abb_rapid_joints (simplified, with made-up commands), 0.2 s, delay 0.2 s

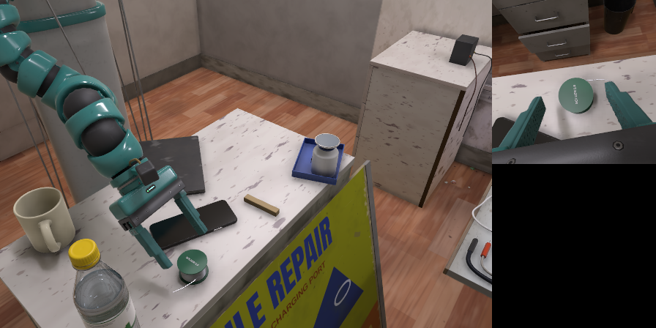R joints 11 9 -22 26 -25 -31 -33, 755 -91 864, 63 20 -75, 31 -95 0, 77. Torso joints 647. Camera 1159 -260 1363, -63 47 -62, 61 80 -1
MoveAbsJ [10.6,8.8,-22.3,26.4,-25.4,-30.9,-32.5], v10, fine, tool0;
g_MoveTo 76.6;
Set_torso [646.8];

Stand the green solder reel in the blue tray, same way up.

MoveAbsJ [12.0,8.7,-22.3,25.2,-24.5,-29.6,-31.7], v60, fine, tool0;
